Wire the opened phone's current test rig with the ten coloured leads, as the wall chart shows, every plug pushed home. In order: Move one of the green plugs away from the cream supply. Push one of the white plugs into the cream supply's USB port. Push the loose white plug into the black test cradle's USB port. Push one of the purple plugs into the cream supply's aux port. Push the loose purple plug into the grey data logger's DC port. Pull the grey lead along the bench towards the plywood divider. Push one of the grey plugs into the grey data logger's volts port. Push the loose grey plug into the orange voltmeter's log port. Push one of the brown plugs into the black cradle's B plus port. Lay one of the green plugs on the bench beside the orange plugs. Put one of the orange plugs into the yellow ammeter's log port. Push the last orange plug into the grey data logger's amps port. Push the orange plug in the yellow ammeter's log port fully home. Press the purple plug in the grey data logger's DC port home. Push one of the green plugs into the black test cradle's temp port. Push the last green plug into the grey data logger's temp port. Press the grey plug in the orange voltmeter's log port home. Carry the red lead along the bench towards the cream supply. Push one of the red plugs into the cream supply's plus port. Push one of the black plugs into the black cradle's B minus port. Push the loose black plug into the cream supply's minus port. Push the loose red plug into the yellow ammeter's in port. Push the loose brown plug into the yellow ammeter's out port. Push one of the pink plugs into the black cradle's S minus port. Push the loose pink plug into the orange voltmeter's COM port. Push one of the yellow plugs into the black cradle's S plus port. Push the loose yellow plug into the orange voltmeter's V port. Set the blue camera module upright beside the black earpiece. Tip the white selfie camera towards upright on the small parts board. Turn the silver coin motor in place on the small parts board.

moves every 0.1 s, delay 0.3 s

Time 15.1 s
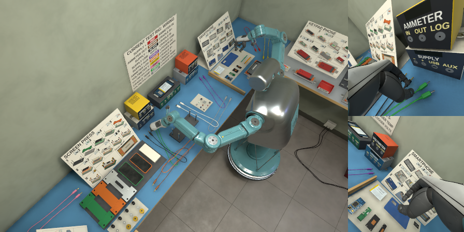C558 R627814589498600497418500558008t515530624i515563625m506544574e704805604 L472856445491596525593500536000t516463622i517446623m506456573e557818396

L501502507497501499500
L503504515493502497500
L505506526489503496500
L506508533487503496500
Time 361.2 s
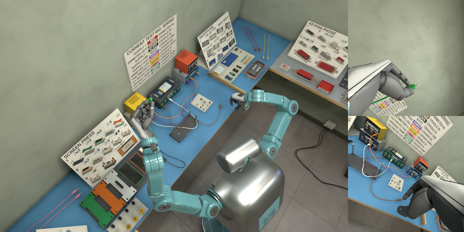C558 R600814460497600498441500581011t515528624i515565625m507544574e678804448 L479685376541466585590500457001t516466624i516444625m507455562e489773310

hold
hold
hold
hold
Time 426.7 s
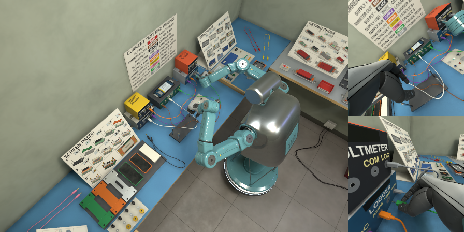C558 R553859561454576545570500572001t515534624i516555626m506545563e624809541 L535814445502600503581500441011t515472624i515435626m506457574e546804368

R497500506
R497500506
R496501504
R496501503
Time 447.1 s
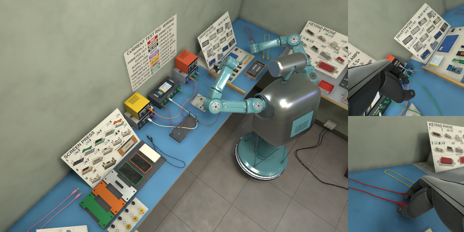C558 R686866644491576564599500514011t515528625i515566625m507543574e728803594 L583814530503600502552500415011t515472624i515435626m506457574e563803454

hold
Rt499506500i500495500
hold
Ri500495500
Rt499506499i500495500
Rt499506499i501495500
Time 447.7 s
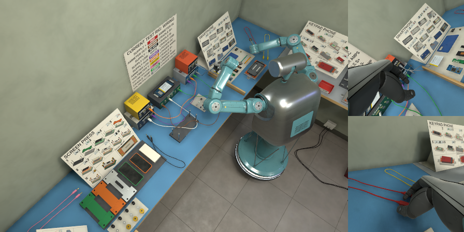C558 R686866644490576564599500515009t516530625i515564626m507543574e728803594 L583814530503600502552500415011t515472624i515435626m506457574e563804454

Ri501494500
Rt499501500i500496500
Rt500506498i501492497m500500499
Rt501513495i502486494m500500497
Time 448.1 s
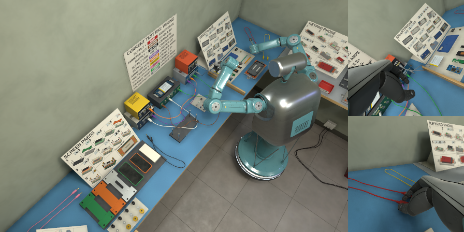C558 R686866644490576564599500514001t516536624i516559626m507543574e728803594 L583814530503600502552500415011t515472624i515435626m506457574e563804454

Rt501519493i503482492
Rt501518493m500500497
Rt501518493m500500497
Rm500500497
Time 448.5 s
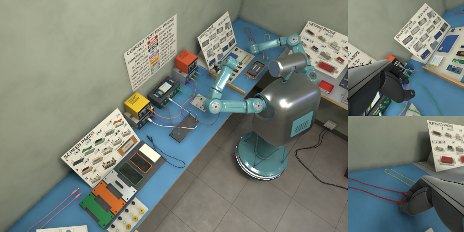C558 R686866644490576564599500514000t516536624i516557625m507544572e728803594 L583814530503600502552500415011t515472624i515435626m506457574e563804454

Rm500500497
R500497501
R500491501m500500497
R501482501500499500500t501515495i503485495m500500497
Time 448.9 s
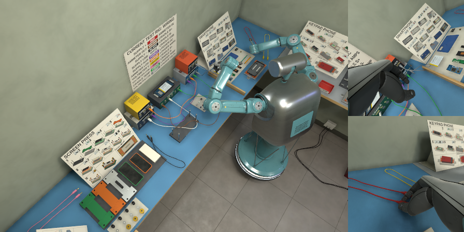C558 R686866644490576564599500514000t516537624i516557625m507544569e728803594 L583814530503600502552500415011t515472624i515435626m506457574e563804454

R502474500500498500500t501509497i502491497m500500497
R503466501501497500500t500507498i501492498m500500497e510478494
R504458501503494500500m500501498
R506451502504492501500i501492497
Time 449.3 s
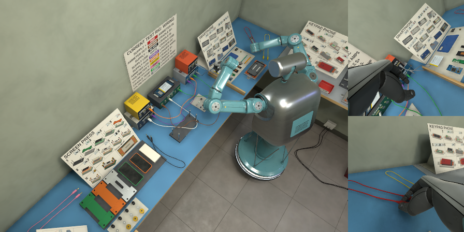C558 R687859645490576564599500516000t516537624i517557626m507544565e730800593 L583814530503600502552500415011t515472624i515435626m506457574e563804454

R508448501505491502500t501508498m500501499
R509447500506489502500
R510445499507487503500
R511443498509484505500
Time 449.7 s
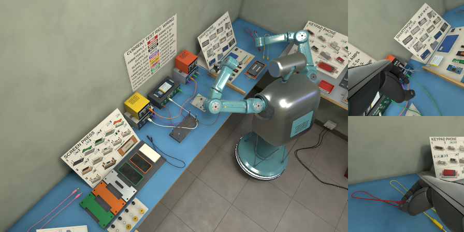C558 R689836645480572566596501528000t515536624i516557625m507545563e739789589 L583814530503600502552500415011t515472624i515435626m506457574e563804454

R512442497510482506500e550496489
R512442496510482507500e550510494
R513443497510482507500t501509497i501491497e546518496
R513443498511483507500t501511496i501489496e539523498
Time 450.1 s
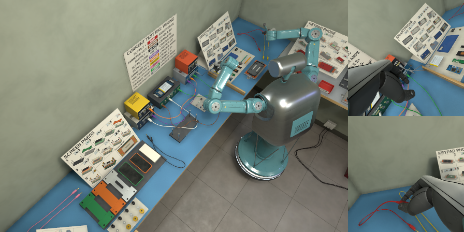C558 R692815644462563568588502547000t516536624i516557625m507545563e757783584 L583814530503600502552500415011t515472624i515435626m506457574e563804454

R513443498511484508500t502513496i502488496e531522498
R512444498510485509500t502515495i502486495e524518497
R511445498509486510500t502516494i503484494e518512496
R510446498508488510500t502517494i503482493e514505494
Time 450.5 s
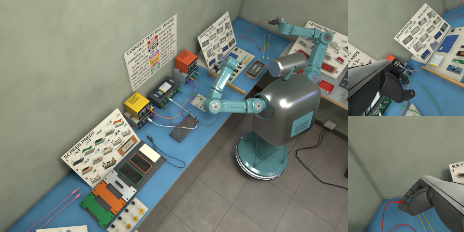C558 R697787643437546563571501570000t516537624i516557625m507545563e774791582 L583814530503600502552500415011t515472624i515435626m506457574e563803454

R510446498508489511500
R510446498508489511500e506504498
R510447498508489511500
R509450498507490511500
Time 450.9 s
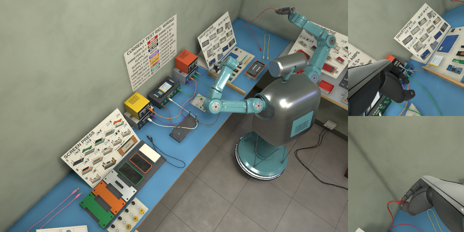C558 R701766641423531556559502580000t516537624i516557625m507545563e780793580 L583814530503600502552500415011t515472624i515435626m506457574e563804454

R507451498507492510500
R506454498506494509500
R505458497505495509500
R504461497505496508500
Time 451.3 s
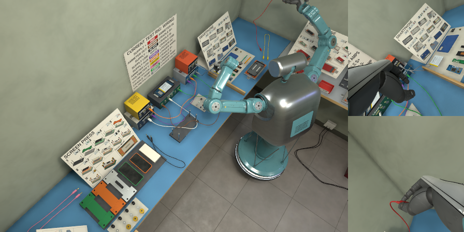C558 R704741640412511545546501589000t516537624i516557625m507545563e780793580 L583814530503600502552500415011t515472624i515435626m506457574e563804454

R503463497504498507500
R503465497503499507500
R503466496503499507500
R503466497503499507500
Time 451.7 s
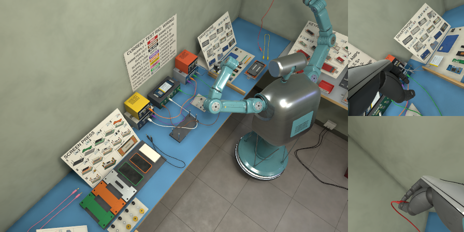C558 R706726639409500541541500591000t516537624i516557625m507545563e775788580 L583814530503600502552500415011t515472624i515435626m506457574e563804454

R502466497503499507500
R502467497503499507500
R502467497503499507500
R502470497503499506500e483488497
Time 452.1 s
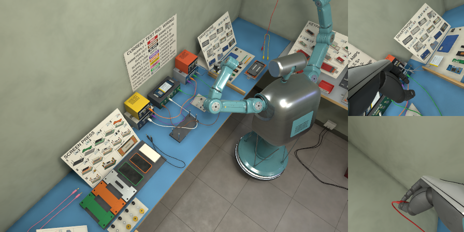C558 R707711637409490539540500592000t516537624i516557625m507545563e770781578 L583814530503600502552500415011t515472624i515435626m506457574e563804454

R501478498502500505500e484492500
R501487500501500503500e488497501
R501495500501500502500t502512496i502488496
Rt502507498i501492498
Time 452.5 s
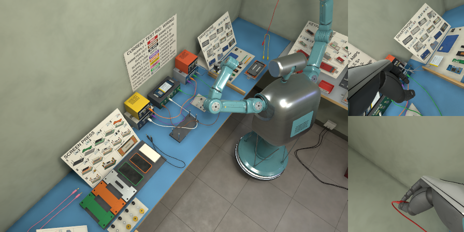C558 R708698636409480537538500592000t516537624i516557625m507545563e763776577 L583814530503600502552500415011t515472624i515435626m506457574e563803454

hold
hold
hold
hold
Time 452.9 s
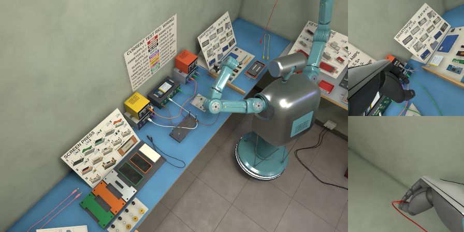C558 R708697636410479537538500593000t517537624i516558626m507545563e761776578 L583814530503600502552500415011t515472624i515435626m506457574e563804454

R499500500
hold
hold
hold
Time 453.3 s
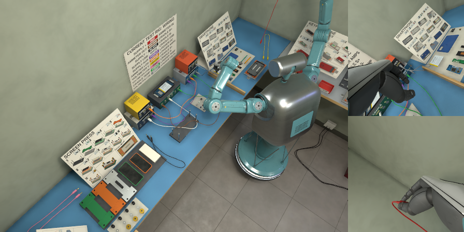C558 R708697636410479537538500592000t517536624i516558626m507545563e761776578 L583814530503600502552500415011t515472624i515435626m506457574e563804454

hold
hold
hold
hold
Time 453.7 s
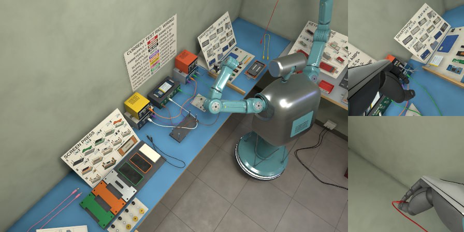C558 R708697636410479537538500592000t517536624i516558626m507545563e761776578 L583814530503600502552500415011t515472624i515435626m506457574e563804454

hold
hold
hold
Rt500508498
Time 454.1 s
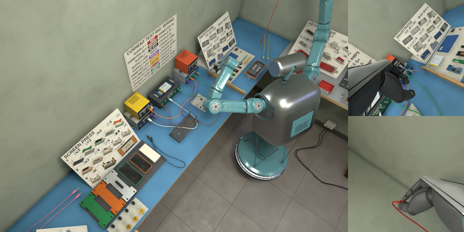C558 R708697636410479537538500592000t517536624i516558626m507545563e761776578 L583814530503600502552500415011t515472624i515435626m506457574e563804454

hold
R499500499500499500500
R498500498500498500500
R496500496500497500500
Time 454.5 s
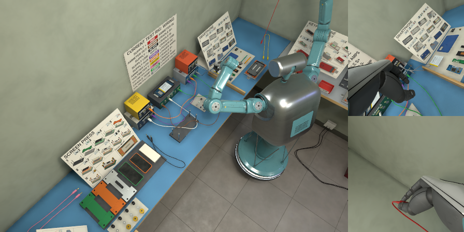C558 R708697636410479537538500593000t516536625i516558626m507545563e761776578 L583814530503600502552500415011t515472624i515435626m506457574e563804454

R494500494500495501500
R491501492500493501500
R489501490500492501500
R487501488500490502500
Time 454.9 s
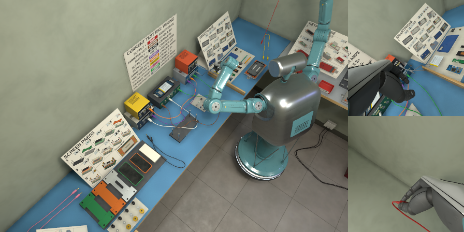C558 R706697634408479533534500594000t516536625i516558626m507545563e761776578 L583814530503600502552500415011t515472624i515435626m506457574e563803454

R485501485500488502500
R484501485500487502500
R483501484500487502500
R482501483500486502500
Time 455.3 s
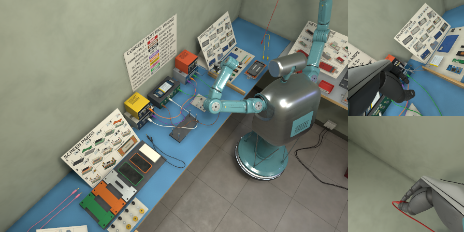C558 R701698629405476520520501598000t516536625i516558626m507545563e761778579 L583814530503600502552500415011t515472624i515435626m506457574e563804454

R482501483500486502500
R483501484500487502500
R483501484500487502500
R483501485501487502500
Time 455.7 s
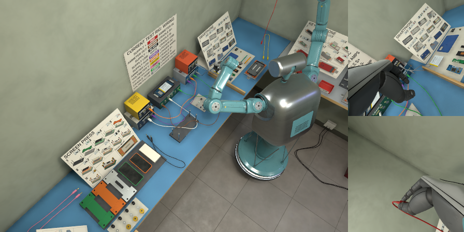C558 R693698621404474501500501600000t516536625i516558626m507545563e759780581 L583814530503600502552500415011t515472624i515435626m506457574e563803454

R484501486501488502500
R486501488500489502500
R489501489500491502500
R491501492500493501500
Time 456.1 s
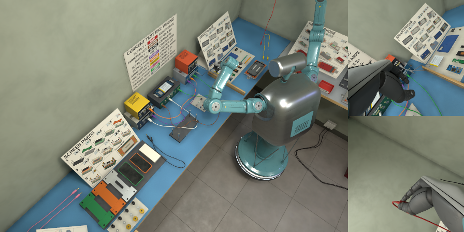C558 R686698614406471483482500598000t516536625i516558626m507545563e756782583 L583814530503600502552500415011t515472624i515435626m506457574e563804454

R493501494500495500500
R496500496500497500500
R498500498
R499500499500499500500
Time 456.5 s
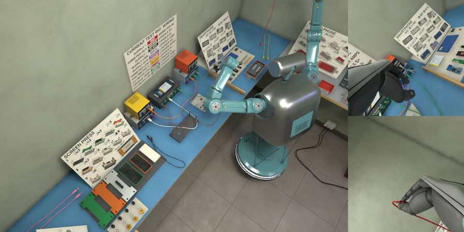C558 R682699610409469472471500596000t516536625i516558626m507545563e753783585 L583814530503600502552500415011t515472624i515435626m506457574e563803454

hold
hold
hold
B497503502
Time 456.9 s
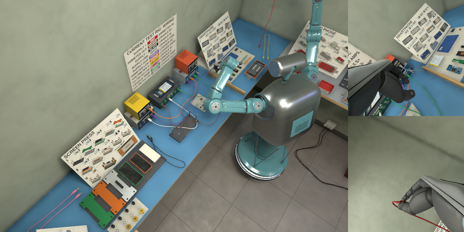C558 R681699609409469471470500595000t516536625i516558626m507545563e753783585 L583814530503600502552500415011t515472624i515435626m506457574e563803454

B489510506
B479518511
B470526516
B462532519
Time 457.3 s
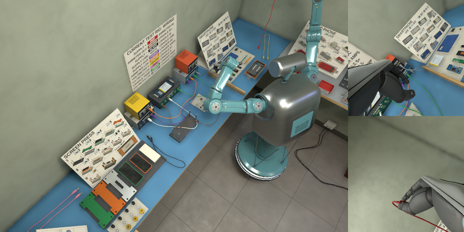C558 R680699608409469471469500595000t516536625i516558626m507545563e751783583 L582814527503600501553500415011t515472624i515435626m506457574e563803451

B457536522
B453539524
B452540526
B453540525
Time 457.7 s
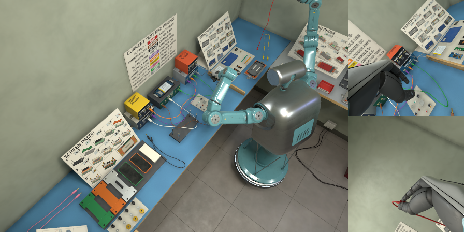C558 R665699581412469465463500593000t516536625i516558626m507545563e740783565 L573814495503600502558500419011t515472624i515435626m506457574e559803423

B456537523
B461533520
B467527517
B476521513
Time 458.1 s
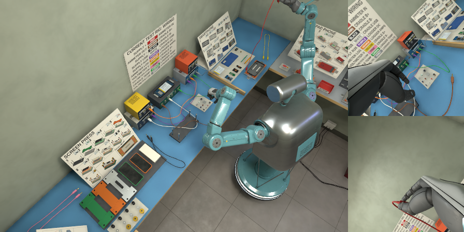C558 R652698555414470459457500590000t516536625i516558626m507545563e727783541 L566814463503600502563500423011t515472624i515435626m506457574e557804385

B486513508
B495505503
B499504501
B499510500
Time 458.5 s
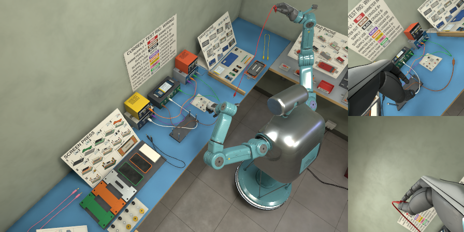C558 R645698538416470456453500588000t516536625i516558626m507545563e720783527 L562814443502600503566500425011t515472624i515435626m506457574e557804365

Rt499508497i501491496 B497519501
B495528501
B493535501
B492541501
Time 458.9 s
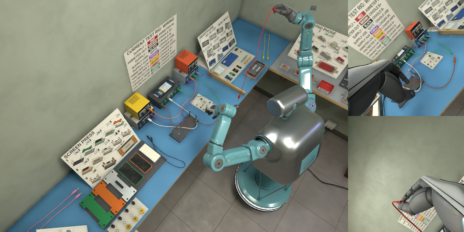C558 R642699536416469455453500588000t516536625i516558626m507545563e717783524 L560814440502600502567500425011t515472624i515435626m506457574e554803361

B491546502
B491552502
B490557502
Rt502508498i501492498 B489561503
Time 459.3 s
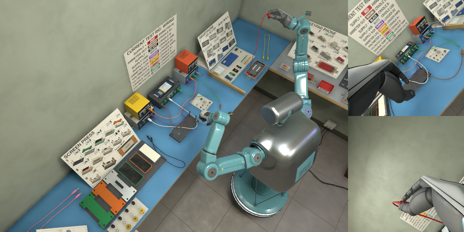C558 R630699522416469455453500588000t515536624i516557625m507545563e705783511 L548814426502600502567500426011t515472624i515435626m506457574e543803348

B488564503
B488567502
B488569502
B488569503
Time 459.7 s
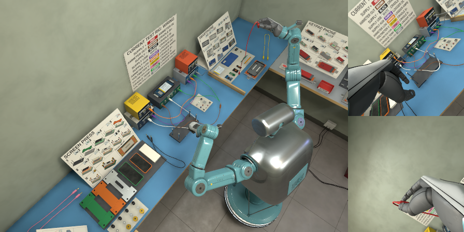C558 R611699502416469454452500588000t515536624i516558626m507545563e686783491 L529814405502600502568500426011t515472624i515435626m506457574e525803327

B487569503
B487569502
B488568502
B489565503
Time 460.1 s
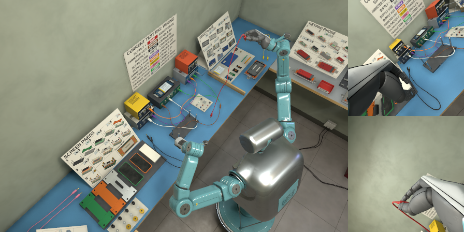C558 R589699478417469454451500587000t516536624i516558626m507545563e665783468 L509814381502600502568500427011t515472624i515435626m506457574e505803302

B489561503
B490558502
B491553502
B491548502
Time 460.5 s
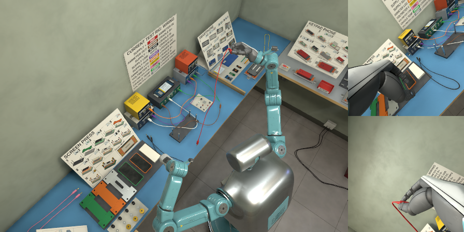C558 R569699455417469453451500587000t516536624i516558626m507545563e644783446 L489814358502600502569500427011t515472624i515435626m506457574e486804279

B492542501
B494535501
B495528501
B496521501
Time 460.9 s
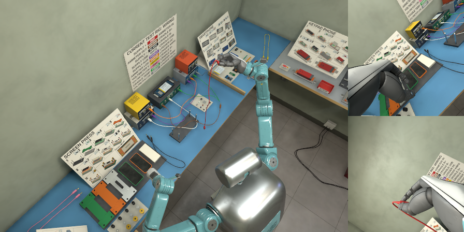C558 R554699438417469453450500587000t516536624i516558626m507545563e630783430 L475814340502600502569500428011t515472624i515435626m506457574e472804262

B498514501
hold
hold
hold
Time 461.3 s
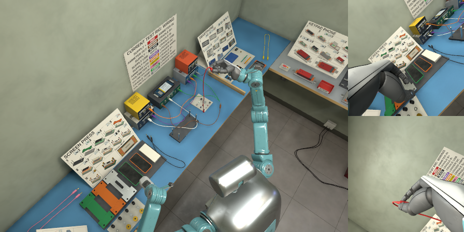C558 R547698430417469452450500587000t516536624i516558626m507545563e623783422 L468814332502600502569500428011t515472624i515435626m506457574e466804254

hold
hold
hold
hold
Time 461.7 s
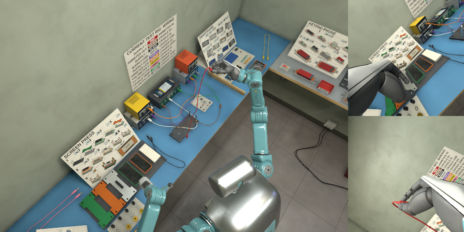C558 R548699431418469452450500587000t516536624i516558626m507545563e623783422 L468814332502600502569500428011t515472624i515435626m506457574e466803254

hold
hold
hold
hold
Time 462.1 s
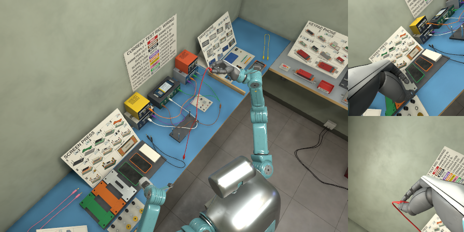C558 R547699431418469452450500587000t516536624i516558626m507545563e623783422 L468814332502600502569500428011t515472624i515435626m506457574e466803254

hold
hold
hold
hold
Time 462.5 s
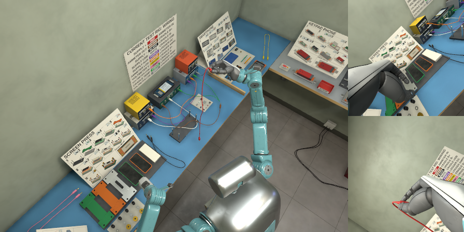C558 R547699431418469452450500587000t516536624i516558626m507545563e623783422 L468814332502600502569500428011t515472624i515435626m506457574e466804254

hold
hold
hold
hold
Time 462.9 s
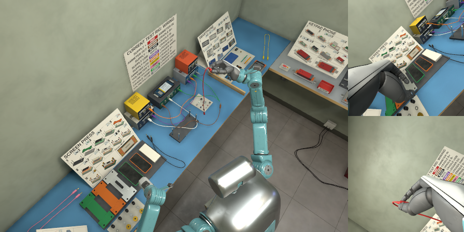C558 R547699431418469452450500587000t516536624i516558626m507545563e623783422 L468814332502600502569500428011t515472624i515435626m506457574e466804254

hold
hold
hold
hold
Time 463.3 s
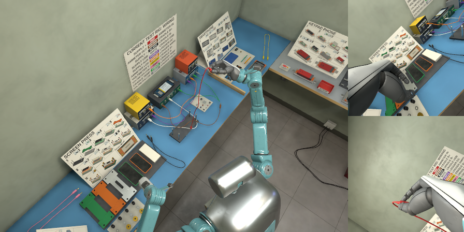C558 R547699431418469452450500587000t516536624i516558626m507545563e623783422 L468814332502600502569500428011t515472624i515435626m506457574e466804254

hold
Rt502508497
hold
hold
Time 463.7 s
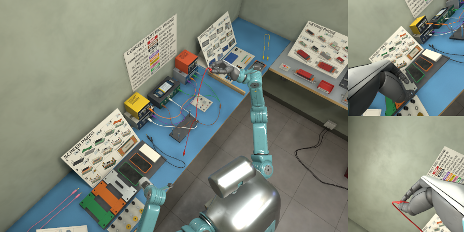C558 R547699431418469452450500587000t516536624i516558626m507545563e623783422 L468814332502600502569500428011t515472624i515435626m506457574e466804254

hold
hold
hold
hold
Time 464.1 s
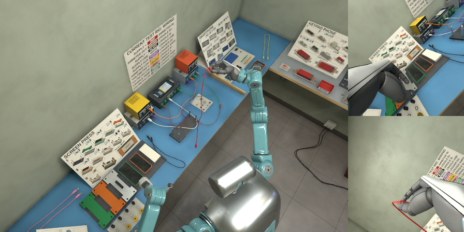C558 R547699431418469452450500587000t517536624i516558626m507545563e623783422 L468814332502600502569500428011t515472624i515435626m506457574e466804254

hold
hold
hold
hold
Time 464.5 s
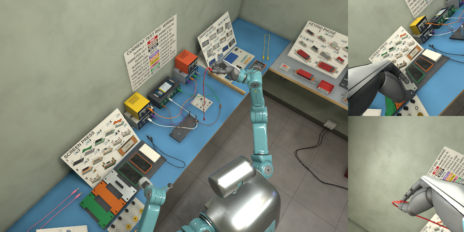C558 R547699431418469452450500587000t517536624i516558626m507545563e623783422 L468814332502600502569500428011t515472624i515435626m506457574e466804254

hold
hold
hold
hold
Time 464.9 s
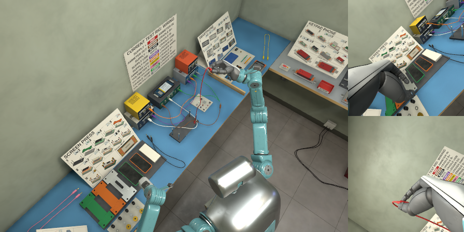C558 R547699431418469452450500587000t517536624i516558626m507545563e623783422 L468814332502600502569500428011t515472624i515435626m506457574e466804254

hold
hold
hold
hold
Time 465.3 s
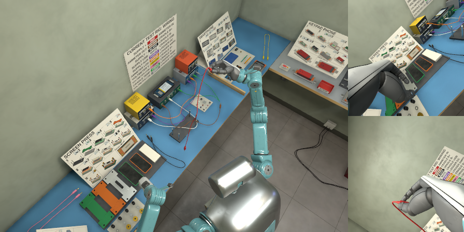C558 R547699431418469452450500587000t517536624i516558626m507545563e623783422 L468814332502600502569500428011t515472624i515435626m506457574e466804254

hold
hold
hold
hold
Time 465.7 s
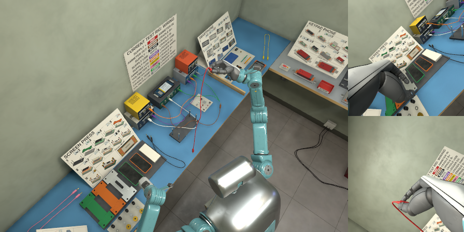C558 R547699431418469452450500587000t517536624i516558626m507545563e623783422 L468814332502600502569500428011t515472624i515435626m506457574e466804254

hold
hold
hold
hold
